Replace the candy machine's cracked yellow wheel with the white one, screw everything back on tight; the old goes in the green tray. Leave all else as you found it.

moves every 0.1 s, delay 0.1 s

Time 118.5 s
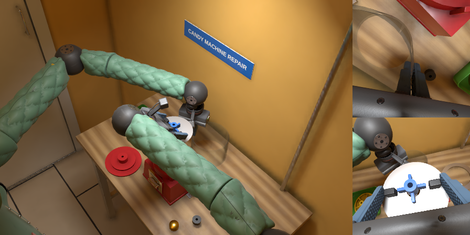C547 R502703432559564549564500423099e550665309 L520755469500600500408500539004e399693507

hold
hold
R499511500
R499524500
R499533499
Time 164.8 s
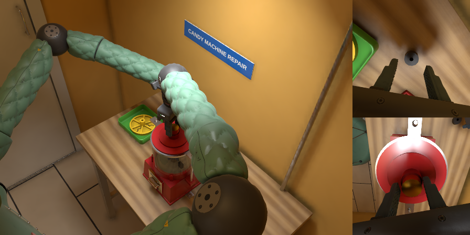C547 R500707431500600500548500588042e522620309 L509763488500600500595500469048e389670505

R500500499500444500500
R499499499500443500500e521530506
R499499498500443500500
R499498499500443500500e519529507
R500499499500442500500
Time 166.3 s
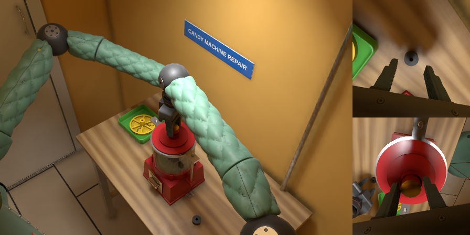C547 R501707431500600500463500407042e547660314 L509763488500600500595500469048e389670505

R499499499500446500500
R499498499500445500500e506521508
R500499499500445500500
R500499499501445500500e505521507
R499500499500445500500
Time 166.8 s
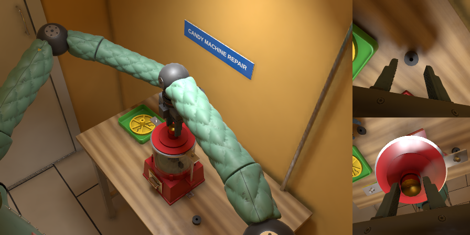C547 R501707431500600500560500420042e550669316 L509763488500600500595500469048e389670505

R499498499500447500479e504519508
R499499499500464500500
R500499498500487500500
hold
hold
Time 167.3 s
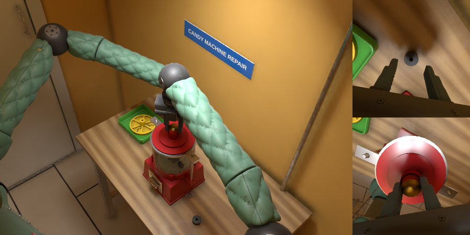C547 R501707431500600500598500482033e551675318 L509763488500600500595500469048e389670505

hold
hold
R499499498500524500500
R499499498500547500500e497489499
R499499498500554500500
R499499498500555500500e497489498
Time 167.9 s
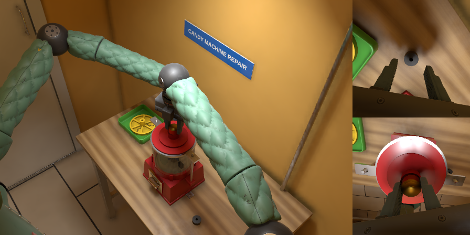C547 R501707431500600500581500442033e550673317 L509763488500600500595500469048e389670505

R499499498500556500500e496487498
R499499498500556500500
R499499498500556500500e495486499
R499499498500556500500
R499499498500555500500e494485500
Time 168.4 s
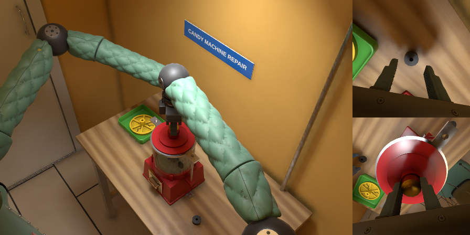C547 R501707431500600500491500400033e548664314 L509763488500600500595500469048e389670505

R499499498500556500500
R499499498500557500500e493484501
R499499498500557500500
R499499498499558500500e491481501
R499499498499558500500
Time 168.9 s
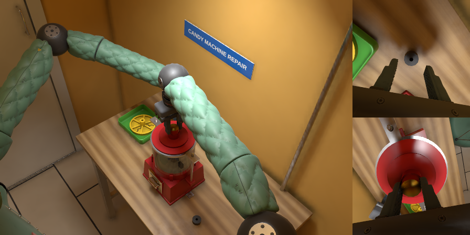C547 R501707431500600500409500459033e544654312 L509763488500600500595500469048e389670505

R499499498500558500500e490482501
R499499498500558500500
R499499498500558500500e489480502
R499499498500559500500e487478503
R499499498500559500500e486478503
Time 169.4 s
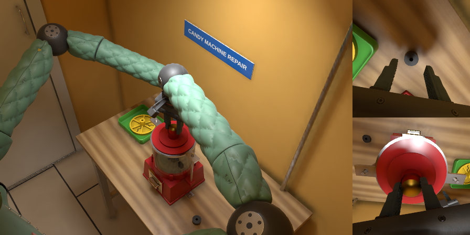C547 R501707431500600500421500561033e538641310 L509763488500600500595500469048e389670505

R499499498500559500500e484479504
R499499498500559500500e483478505
R499499498500558500500e482478505
R499499498500558500500e481477507
R499499498500558500500e479476508
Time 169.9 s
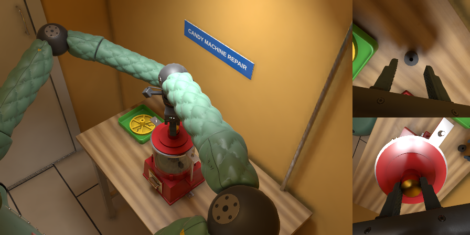C547 R501707431500600500508500600033e528627309 L509763488500600500595500469048e389670505

R499499498500546500500
R499499498500524500500
R499499498500507500510
hold
R499499498500488500500
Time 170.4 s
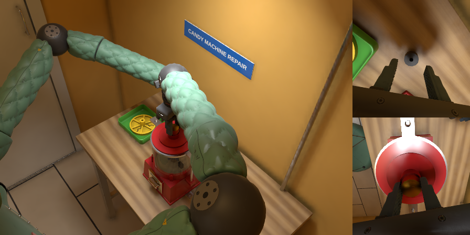C547 R501707431500600500565500576036e521618310 L509763488500600500595500469048e389670505

R500499499500465500500e518522506
R501499499500449500500
R501499498500443500500e525532505
R500499498500444500500
R499499498500443500500e521530506
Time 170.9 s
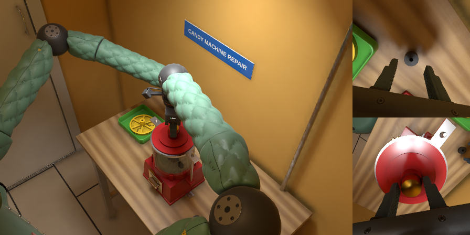C547 R501707431500600500492500600043e529628309 L509763488500600500595500469048e389670505

R499499499500444500500
R499498499500443500500e518529507
R500499499500445500500
R499499499500443500500e514528508
R499500499500443500500
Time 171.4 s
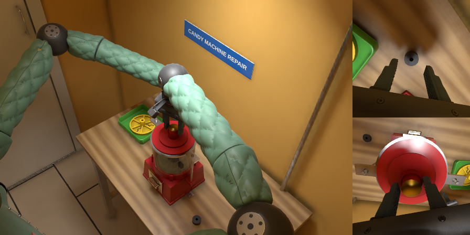C547 R501707431500600500409500541043e538642310 L509763488500600500595500469048e389670505

R499498499500444500500e512525508
R500499499500443500500
R500499499500444500500e510524509
R500499499500444500500
R499498499500444500500e509523508
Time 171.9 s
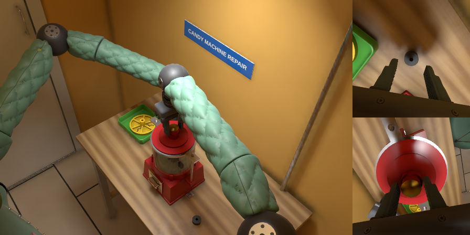C547 R501707431500600500421500439043e544654312 L509763488500600500595500469048e389670505

R499499499500444500500
R499499499500445500500e507522508
R500500498500444500500
R499499499500444500500e506522508
R499499499500443500500
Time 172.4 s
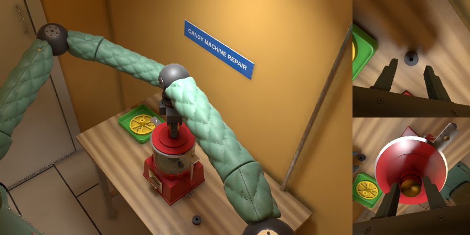C547 R501707431500600500516500401043e548665315 L509763488500600500595500469048e389670505

R499498499501446500500e505520508
R499499499500446500500
R499498499500446500500e504518508
R500499499500455500478
R500498499501477500500
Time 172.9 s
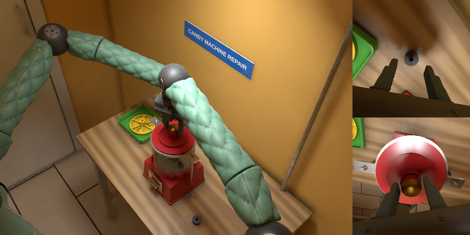C547 R501707431500600500593500463043e551674318 L509763488500600500595500469048e389670505

hold
R499500498500500500500
hold
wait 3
R499500498500524500500e499497500
R499500499500547500500
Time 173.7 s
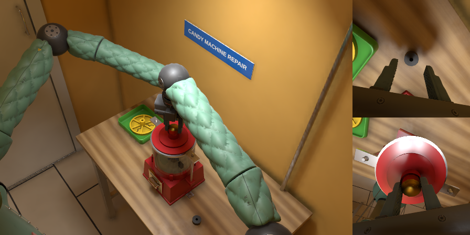C547 R501707431500600500597500475033e551676318 L509763488500600500595500469048e389670505

R499500498500555500500e496487499
R499500498500556500500
R499500498500557500500e496487499
R499500498500556500500
R499500499500557500500e495486499
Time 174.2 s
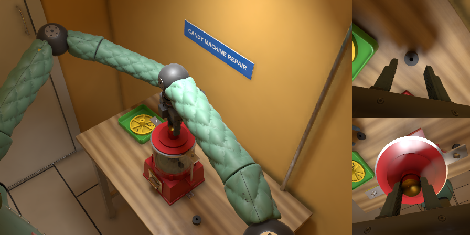C547 R501707431500600500534500406033e549667315 L509763488500600500595500469048e389670505

R499500499500556500500
R499500498500555500500e495487500
R499500498500556500500e494484499
R499500498500556500500e493484500
R499500498500556500500e493484500
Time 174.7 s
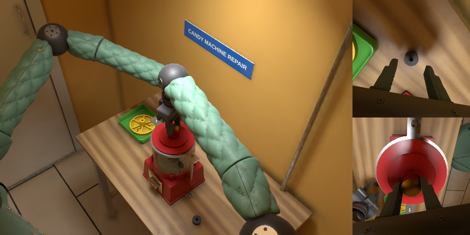C547 R501707431500600500435500424033e546657313 L509763488500600500595500469048e389670505

R499500498500556500500
R499500498500555500500e492484501
R499500498500557500500
R499500498500557500500e489482502
R499500498500557500500e488479502
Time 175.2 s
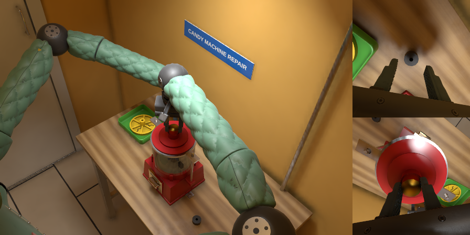C547 R501707431500600500402500520033e541646311 L509763488500600500595500469048e389670505

R499500498500558500500
R499500498500558500500e486480504
R499500498500559500500e483477504
R499500498500554500500
R500499499500543500500e488485506
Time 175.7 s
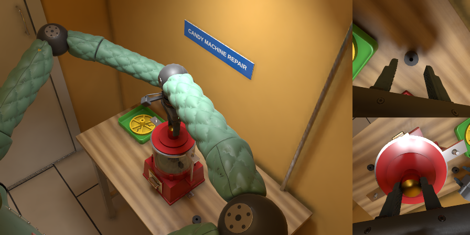C547 R501707431500600500473500596033e532632310 L509763488500600500595500469048e389670505

R500499499500536500500
R500499498500532500500e490488506
R500499498500532500500
R500498498500531500500
R500498498500526500500e491491507
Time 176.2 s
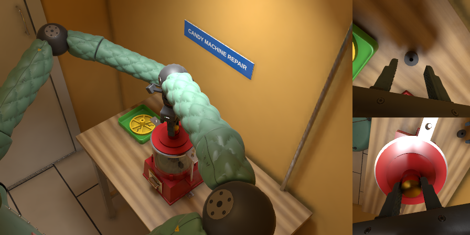C547 R501707431500600500539500592034e525623310 L509763488500600500595500469048e389670505

R500498498500514500500
R499498498500505500500
hold
hold
R500498498500500500517
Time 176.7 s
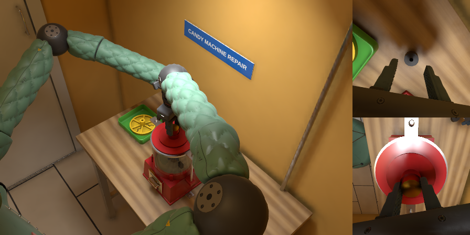C547 R501708431500600500560500580033e522620310 L509763488500600500595500469048e389670505

hold
hold
hold
R500494499
R499483499
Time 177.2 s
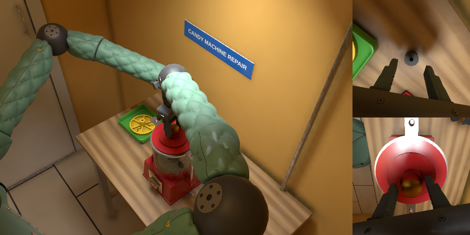C547 R501707431500600500560500580050e522620310 L509763488500600500595500469048e389670505

R499475497500499500500
R498475494500496500500
R497481485500490500500e503503491
R497493471500481500500e511509479
R499505459500472500500e520519469
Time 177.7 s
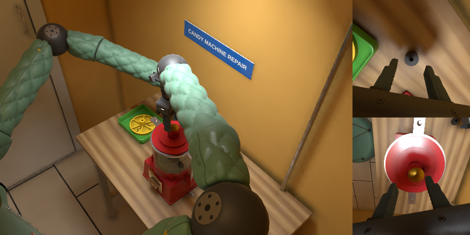C547 R500697426500600500551500586050e521618305 L509763488500600500595500469048e389670505

R504515453500464500500e527529464
R508523454500460500500e530537466
R512529457500456500500e530542467
R514531462499454500500e528543471
R516533467499453500500e525543475
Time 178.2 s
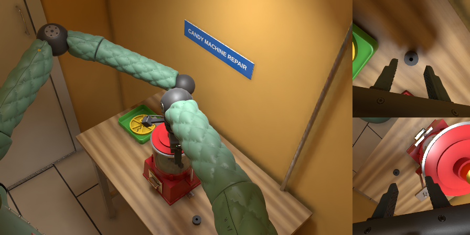C547 R504709403500600500479500598050e534632283 L509763488500600500595500469048e389670505

R517534473500454500500e522542479
R518538476500453500500e521544481
R517539480499455500500e518541486
R517543482499453500500e516540489
R516545486500453500500e514538492
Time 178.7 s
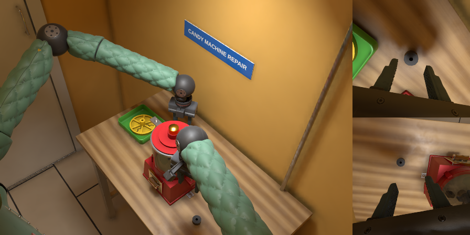C547 R514730389500600500411500546050e545655269 L509763487500600500595500469048e389670505

R513546489500456499500e512534496
R510548492500460499500e511532500
R506544496500466500500e510528504
R504538497500473500500e508523506
R501529499500481500500
